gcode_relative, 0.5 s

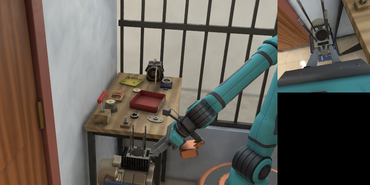R 510 164 23, 65 -10 -75, -16 -99 0, 36. Base. Camera 590 1138 712, 0 -91 -42, -100 -1 3

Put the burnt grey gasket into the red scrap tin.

G91 G1 X-0.1 Y-0.6 Z-13.6
